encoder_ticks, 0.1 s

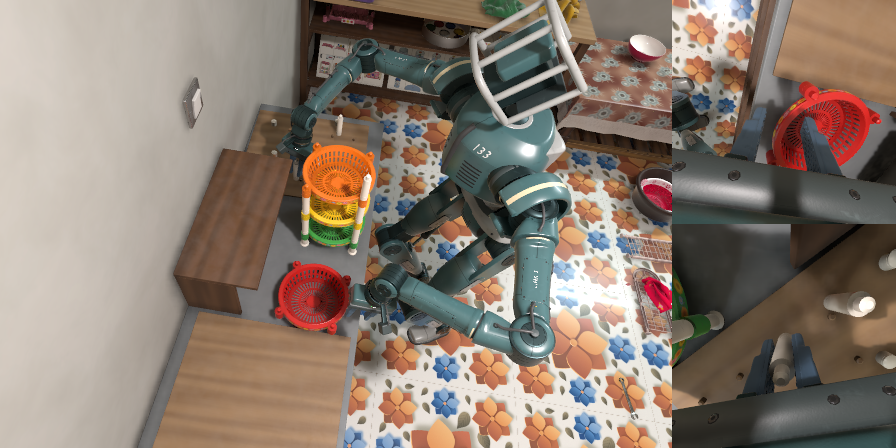R joints 73 54 -89 92 81 -67 -7, 508 -272 72, 14 14 -98, 71 -70 1, 19. L joints 82 65 -92 112 -105 70 -59, 460 278 128, 23 -7 -97, 92 -32 24, 40. Torso joints 342. Base. Camera 713 675 1219, -20 -52 -83, -96 25 8
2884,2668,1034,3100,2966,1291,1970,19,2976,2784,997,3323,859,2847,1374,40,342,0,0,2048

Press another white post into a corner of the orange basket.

2938,2682,1062,3133,2999,1220,1980,0,2975,2784,997,3323,859,2847,1374,40,342,0,0,2048
